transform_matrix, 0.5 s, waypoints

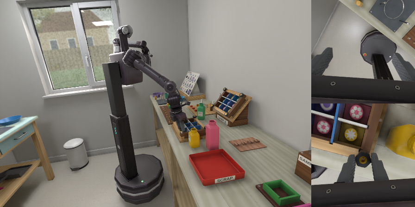R 17 -649 91, 20 -4 -98, -18 -98 0, 28. L 443 255 406, 0 0 -100, 0 -100 0, 110. Base. Camera -640 -1281 552, 57 76 -30, 78 -62 -10
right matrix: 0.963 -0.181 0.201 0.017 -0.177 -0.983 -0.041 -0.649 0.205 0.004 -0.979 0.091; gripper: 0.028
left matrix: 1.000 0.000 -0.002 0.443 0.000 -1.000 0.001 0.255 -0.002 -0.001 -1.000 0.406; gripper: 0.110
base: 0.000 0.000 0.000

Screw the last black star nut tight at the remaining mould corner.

right matrix: 0.962 -0.182 0.202 0.018 -0.177 -0.983 -0.041 -0.649 0.206 0.004 -0.979 0.079; gripper: 0.017
left matrix: 1.000 0.000 -0.001 0.443 0.000 -1.000 0.000 0.255 -0.001 0.000 -1.000 0.406
